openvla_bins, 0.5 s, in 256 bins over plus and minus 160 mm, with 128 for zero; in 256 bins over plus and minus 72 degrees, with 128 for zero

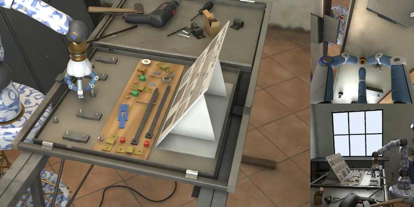R -268 -41 1884, -2 79 61, 90 27 -33, 26, tips 0 -21 133, 18 10 133, -18 11 133. Base. Camera 2024, 1 -80 -61

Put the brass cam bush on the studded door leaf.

128 133 132 128 129 128 48 128 127 129 128 128 128 128 128 128 128 128 128
